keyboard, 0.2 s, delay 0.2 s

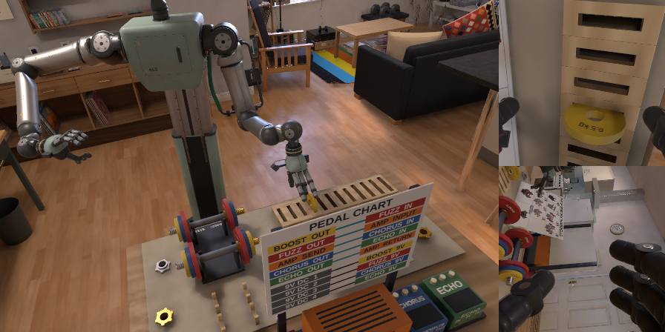R -642 611 1016, 98 -4 -19, -4 -100 1, 45, tips 0 -32 145, 23 31 146, 0 31 146, -23 31 147. L 119 842 989, 7 97 -24, -31 25 92, 103, tips 0 61 145, 23 -103 129, 0 -60 147, -23 -103 129. Base. Camera 980, -5 59 81, 100 8 0

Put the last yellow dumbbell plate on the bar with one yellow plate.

L> d15 f3 w7 i1
